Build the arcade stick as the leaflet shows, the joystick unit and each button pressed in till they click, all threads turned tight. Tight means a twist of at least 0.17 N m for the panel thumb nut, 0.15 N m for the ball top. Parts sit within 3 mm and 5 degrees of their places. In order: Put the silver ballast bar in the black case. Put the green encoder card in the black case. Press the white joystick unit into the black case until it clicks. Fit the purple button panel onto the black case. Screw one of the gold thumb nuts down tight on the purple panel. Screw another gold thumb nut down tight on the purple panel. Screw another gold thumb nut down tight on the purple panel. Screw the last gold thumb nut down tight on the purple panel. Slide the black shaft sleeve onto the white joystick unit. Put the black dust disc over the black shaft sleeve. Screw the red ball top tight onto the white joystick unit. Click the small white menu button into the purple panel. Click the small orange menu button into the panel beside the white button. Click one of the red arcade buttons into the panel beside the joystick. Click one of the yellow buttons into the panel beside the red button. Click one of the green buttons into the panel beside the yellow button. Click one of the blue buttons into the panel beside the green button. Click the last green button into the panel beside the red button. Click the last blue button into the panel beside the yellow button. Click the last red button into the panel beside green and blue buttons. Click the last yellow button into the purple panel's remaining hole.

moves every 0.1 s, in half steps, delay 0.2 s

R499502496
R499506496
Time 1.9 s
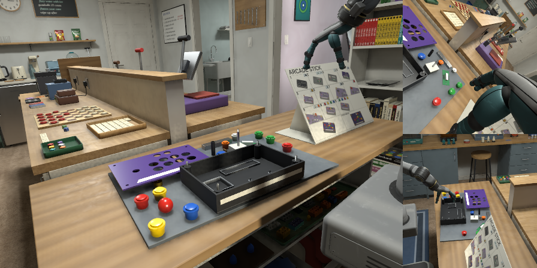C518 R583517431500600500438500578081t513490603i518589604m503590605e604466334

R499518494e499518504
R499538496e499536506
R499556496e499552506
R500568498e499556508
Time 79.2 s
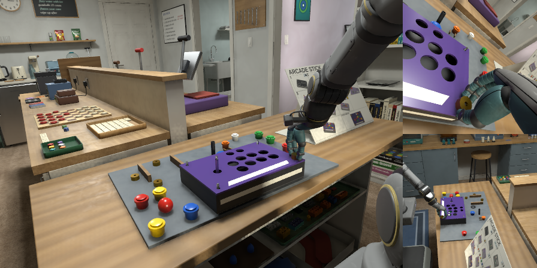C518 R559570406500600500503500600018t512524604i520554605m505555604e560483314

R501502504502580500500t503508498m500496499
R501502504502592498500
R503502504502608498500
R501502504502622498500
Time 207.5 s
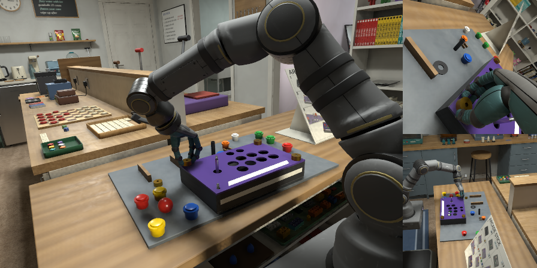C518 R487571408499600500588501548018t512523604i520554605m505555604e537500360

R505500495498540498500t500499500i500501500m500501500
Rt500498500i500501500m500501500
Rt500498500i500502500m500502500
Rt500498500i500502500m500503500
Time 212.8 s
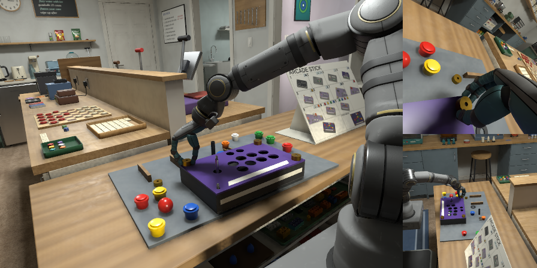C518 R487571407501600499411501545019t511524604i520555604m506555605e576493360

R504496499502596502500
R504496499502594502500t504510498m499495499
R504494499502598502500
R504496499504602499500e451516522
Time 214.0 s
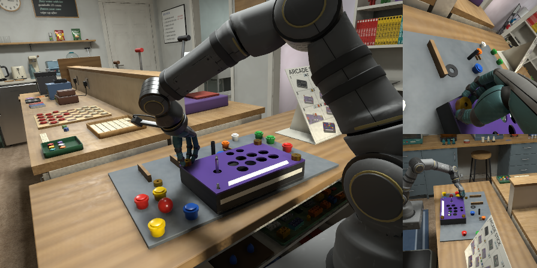C518 R487571408498600499571502571019t512523605i520555604m505554605e541496356

R506500497499588496500t501506499i500499500m500498499e438578544
R506500497499554496500t500499500i500499500m500499500
R506500497500528498500i500501500m500501500
Rt501498500i500502500m500501500
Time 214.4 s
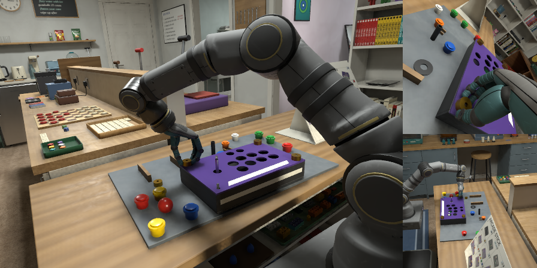C518 R487571408499600500597501523020t512523605i520555605m504555605e533505362

Rt501498500i500503500m500502500
Rt501498500i500503500m500503500
Rt500496500i500503500m500504500
Ri500501500
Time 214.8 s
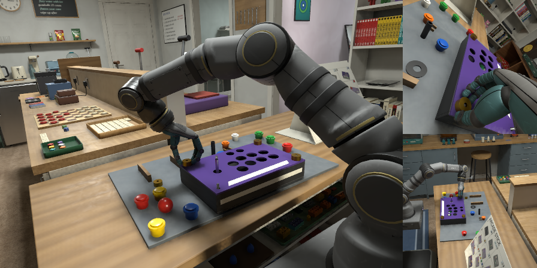C518 R487570408500600500598500518025t512520605i520558605m504557605e532506363

Ri500501501
R504502497500498500500t501500500m501501500
R504502497500488500500i500501501
R504500497500474500500i500501500
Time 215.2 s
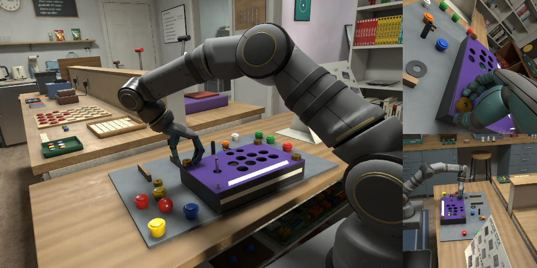C518 R487570408500600500598500518030t512517605i520560605m505560605e532506363

R504500497500450500500
R506500497500428500500
R504500497500400500500
R504500499500378502500
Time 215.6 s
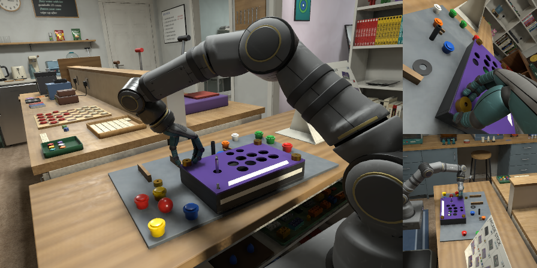C518 R487571408500600500594500533030t513518605i520560605m505560605e533504362

R504500499500362502500
R506500497500356500500e574446452
R506500497500358500500
R505500495500362500500
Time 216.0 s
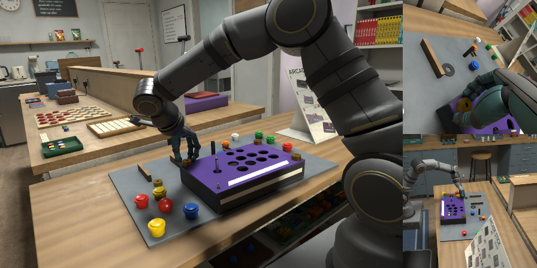C518 R487571408500600500547501589030t513518605i520560605m505560605e545492352

R506500497500374502500
R506498497500386502500
R506498497500398502500
R506496499500404502500
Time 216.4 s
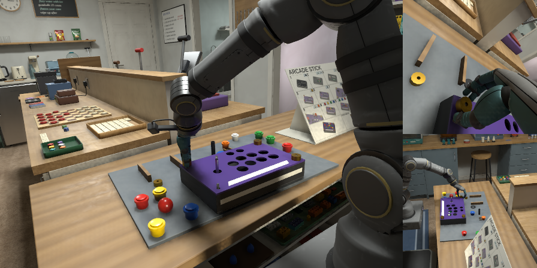C518 R487571407501600499485501599030t513518605i520560605m506560605e554487345

R508496499500406502500e547510545
R506498501500408502500e567524581
R505498503499408504500
R505496503499406504500t499500499
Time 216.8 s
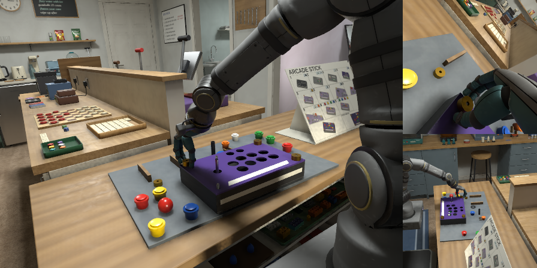C518 R487571407502600500432502573030t514518605i520560605m505560605e563486346

R505494503499402504500
R505494503499394504500t498500499
R504494501499382504500t499500500
R506498501499370504500
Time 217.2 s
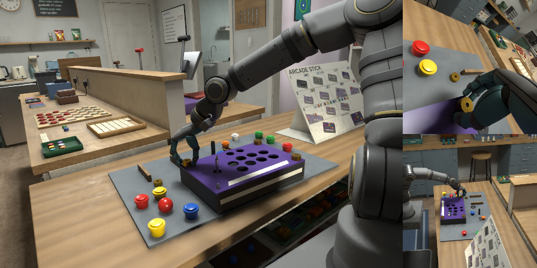C518 R486571407502600500404502529030t513518604i520561605m506560605e579498365

R506500501498360502500
R506504499498356502500
R506504499498354500500
R506504497498358500500t500503500i500497500m500497500
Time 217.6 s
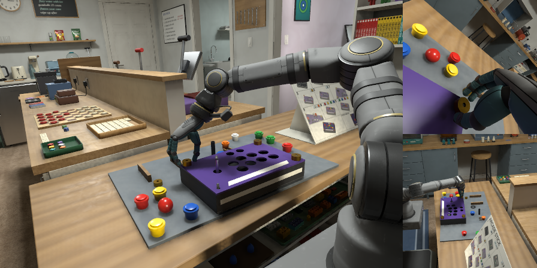C518 R487570408501600501409501458030t512518604i520561605m506560605e580519382

R505502495498372500500t500505500i500494500m500495500
R503502493498394500500m500495500
R505502495498430498500t500504500i500495500m500496500
Rt500501499i499499499m500499499
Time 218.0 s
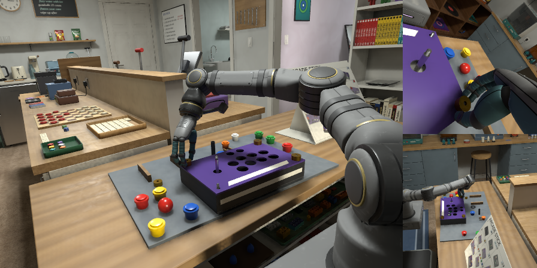C518 R487570408499600500459500409022t512522604i520556606m505556606e562528388

R506500497t501506499i499497499m500498499
R504500497500502500500t501509497i499495498m500496498
R504500497502528500500t501509498
R504500497502560500500t501510498i499494499m500495499e543494501
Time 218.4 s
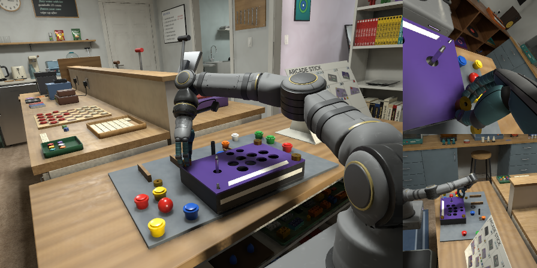C518 R487571408500600499474499404020t513523604i520556605m505555605e557530388

R504500497502596500500
R504498497500624502500t501509498
R504500497500640502500
R504500497498648502500m499496498
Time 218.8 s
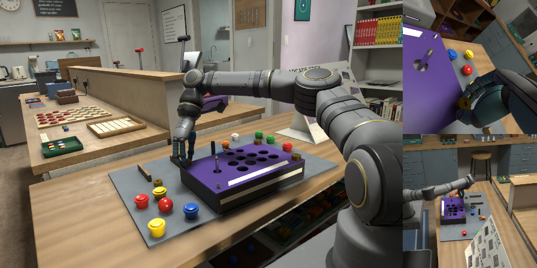C518 R487571408501600501437501422019t512523604i520555605m506555605e569526387

R504500497498648502500e555394427
R504500497498644502500
R504500497500632502500
R506500497501620504500
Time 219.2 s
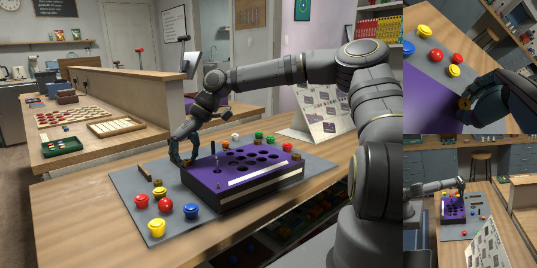C518 R487571408502600500400502491019t512523604i520554605m505554605e583510376

R506500497500608502500
R508500497500602502500
R508498497502598502500
R508496499502596502500
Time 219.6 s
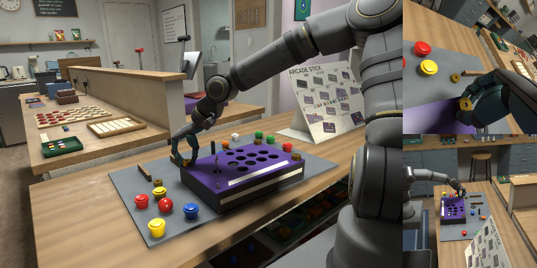C518 R487571407501600499414502551019t511523604i520554605m505554604e573491357

R506496499502594502500
R504496499502596502500
R504496499502600500500
R504496499504606499500
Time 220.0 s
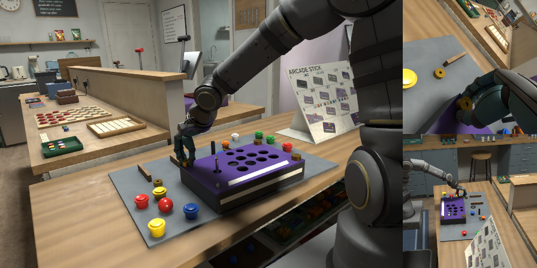C518 R487571407500600498445502583019t511523604i520554605m505555604e560486345

R504498499504618497500e440530554
R502498500504632497500
R502498500502642498500
R504498499502646498500
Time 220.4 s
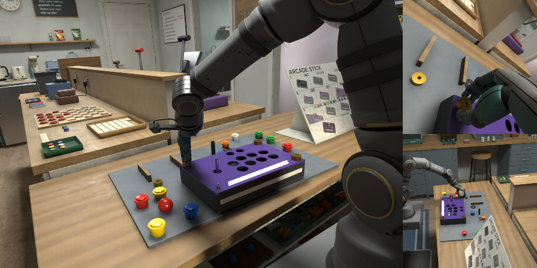C518 R487571408499600498509502600019t512523604i520555606m505555605e552488346

R504500497501648496500
R506500497501646496500t503511497m500497499
R505500495499630496500
R505500495499608496500t503508498i500497499
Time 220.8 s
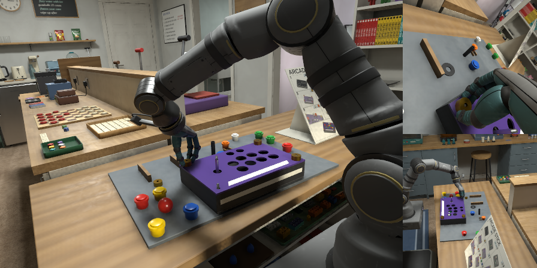C518 R487571408498600499571502571019t511523604i520554605m505554605e542494354

R505500495499572496500t501502500i500499500m500499500
Rt500499500i499500500m500501500
R503500495500516498500t500498500i500501500
Rt500498500i500502500m500502500
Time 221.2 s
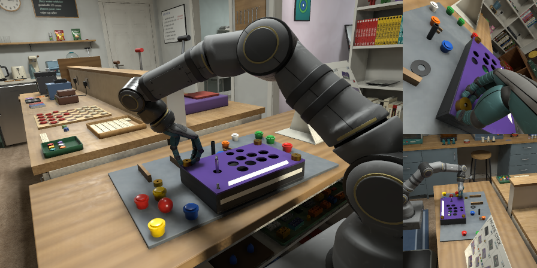C518 R487571408500600500598500522020t511522604i520555606m505555605e532504361

Rt500498500i500502500m500502500
R506502497t500497500i500504500m500504500
Rt500497500
Ri500503500m500502500
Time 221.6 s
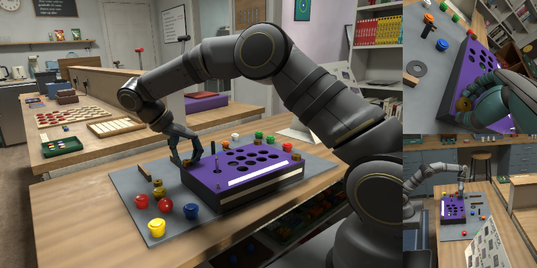C518 R487570408500600500598500518026t511520604i520558606m505558605e531506361

Rt501499500
R506500497500494500500e489518510
R506500499500482500500t502500500
R506500499500462500500
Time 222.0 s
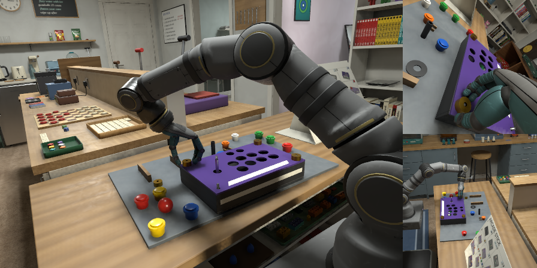C518 R487570408500600500598500519030t511518604i520561606m505560605e531506362

R504500499500440502500
R504500497500414502500
R504500497500388502500
R504500497500370500500
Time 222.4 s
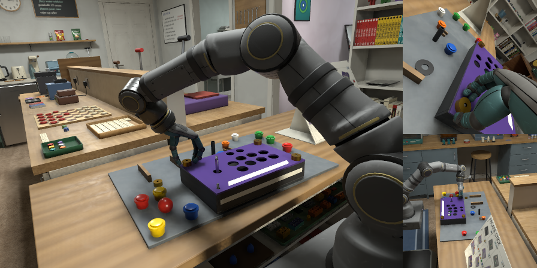C518 R487570408500600500590500544030t513518604i520561606m505560605e535501359

R504500497500360500500
R504500497500358500500
R504500497500358500500
R506500497500368500500
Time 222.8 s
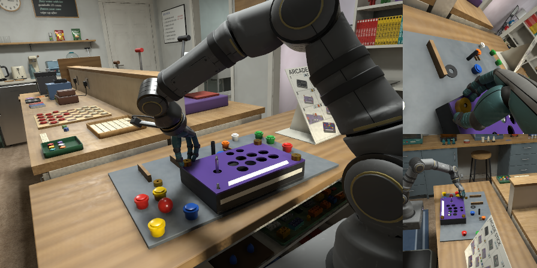C518 R487571408500600500547500588030t513518604i520561606m505560605e543493353

R506500497500380502500
R506500497500392502500e540490494
R506498497500400502500
R508496499500406502500
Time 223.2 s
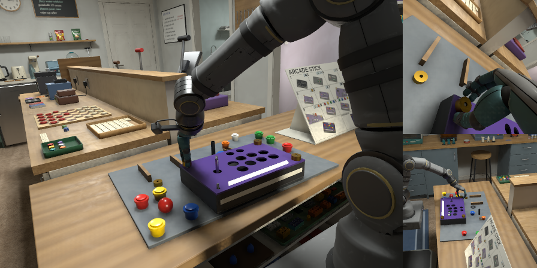C518 R487571407501600499471501596030t513518604i520561606m505560605e556486342

R508496501498408502500
R506498501498408502500e573532592
R503496504499406504500
R503494504499404506500
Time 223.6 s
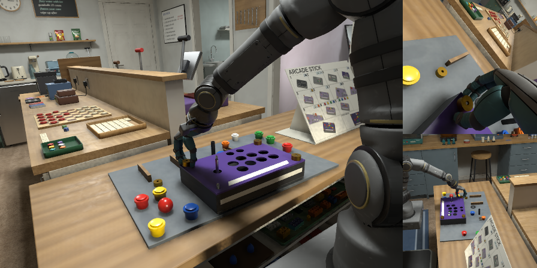C518 R487571407503600500427502569030t513518604i520561606m505560605e563486347

R502494502497398507500
R504494501497388505500i501500499
R506494501498376502500i501500500
R506498501498366502500
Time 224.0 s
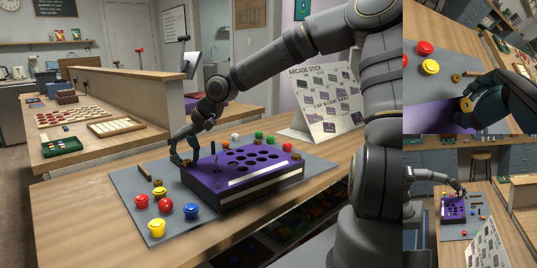C518 R486571407501600500404501529030t513518604i520561606m505560605e576495362

R506500501498358502500
R506504499498356502500
R506504499498354500500
R506504497498364500500t500505500i499493500m501495500
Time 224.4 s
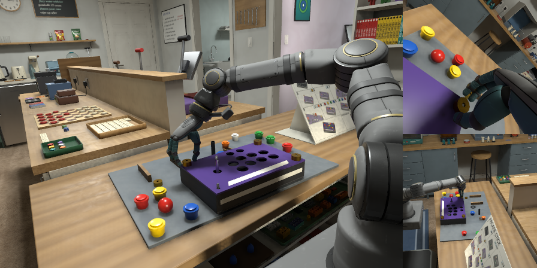C518 R487570408501600501414501449030t513518604i521561606m505560605e578519383

R503502495498382500500
R505502493498412498500m500495500
R505502495498448498500t500504500i500499499m500497500
Ri500496499m500499499
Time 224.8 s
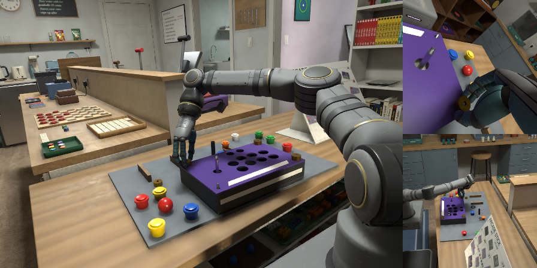C518 R487570408499600500464500407021t513522604i520556606m506556605e560528388

Rt500507498i500494498m500497498
R504500497500514500500t500509497i499493498m500495498
R504500497500544500500t500509497e523500503
R504500497502580500500t500510498i499493499m500495499
